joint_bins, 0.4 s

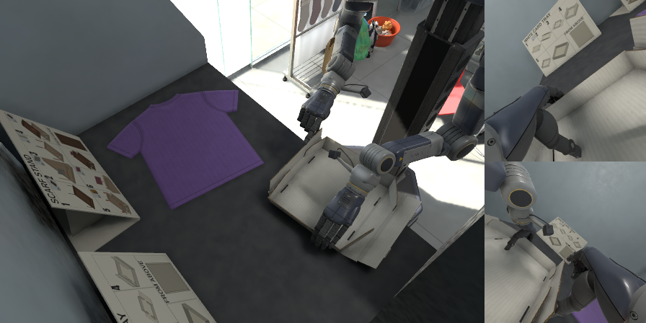R joints -41 -29 8 125 -30 -28 33, 397 -67 877, 57 16 -81, 75 29 59, 68, tips 16 -10 122, 15 104 124, 6 43 74, -10 40 66, -21 39 60. L joints 6 7 -22 95 -21 -55 29, 538 145 787, 25 4 -97, -96 -13 -25, 96, tips 12 11 121, 21 -106 124, 4 -106 125, -12 -107 122, -28 -104 103. Torso joints 559. Base. Camera 970 356 1738, -34 -47 -82, -77 64 -4

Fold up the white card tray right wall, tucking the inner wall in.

122 130 138 129 146 126 123 178 129 127 128 128 128 128 128 128 128 128 128 128 128 128 128 128 128 128 128 128 128 128 255 128 128 128 128 128 128 128 128 128 128 128 128 128 128 128 128 128 128 128
